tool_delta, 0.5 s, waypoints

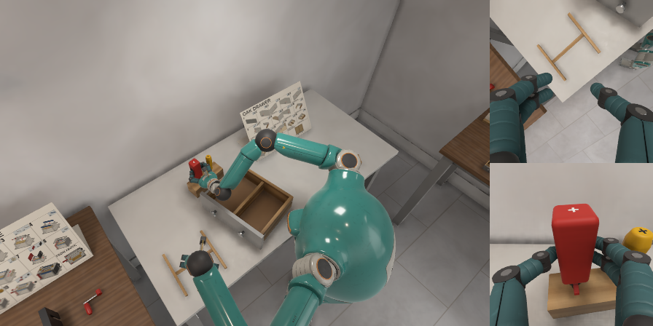R -256 1230 880, -61 29 73, 76 -3 65, 36, tips 0 -23 143, 12 30 148, -12 30 148. L -174 1068 366, -16 93 32, 97 21 -11, 50, tips 0 34 146, 12 -33 147, -12 -32 147. Base. Camera 1403, -1 80 60, 100 2 0

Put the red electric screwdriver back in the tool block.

R501500499500500500519t500488502i500508499m500508499 L500500500499499501501t500501500i500500500m500499500 B500500500
